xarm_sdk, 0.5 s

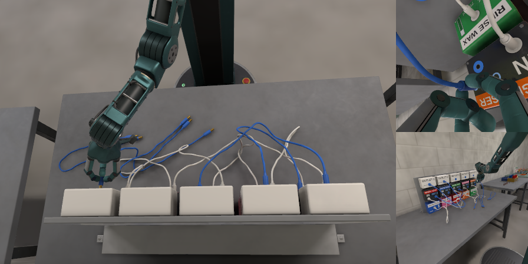R 609 -325 965, 56 -35 -75, 83 23 51, 21, tips 0 29 106, 12 7 152, -11 7 152. Base. Camera 769 67 1799, -33 -10 -94, 1 99 -11
arm.set_servo_cartesian([609.2, -325.5, 965.1, 145.7, 25.1, 89.6])
arm.set_gripper_position(121)
arm.move_thumb(0.0, 29.4, 105.9)
arm.move_index(12.1, 7.0, 152.1)
arm.move_middle(-11.4, 6.6, 152.2)
base.move(0.0, 0.0, 0.0)

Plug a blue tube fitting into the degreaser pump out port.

arm.set_servo_cartesian([608.5, -325.5, 926.9, 145.7, 25.1, 89.4])
arm.set_gripper_position(37)
arm.move_thumb(0.0, 29.3, 106.0)
arm.move_index(-8.0, -4.5, 139.1)
arm.move_middle(8.0, -5.1, 140.5)
base.move(-0.1, 0.0, 0.0)
